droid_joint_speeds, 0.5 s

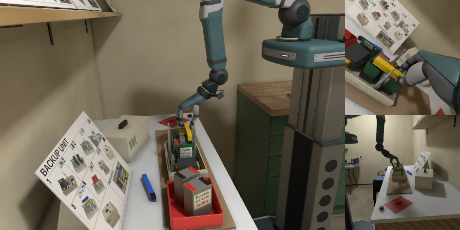R joints 3 61 127 -51 6, 502 -3 149, 12 6 -99, 98 -14 11, 11, tips 15 35 124, 21 61 125, 5 61 125. Torso joints 952. Camera 785 1007 587, -20 -92 -35, -97 23 -5

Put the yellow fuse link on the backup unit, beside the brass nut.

[0.01, 0.07, -0.04, -0.02, 0.00, 1.00, 0.000, 0.000, 0.000, 0.000, 0.000, 0.000, 0.000, 0.000, 0.000, 0.000]
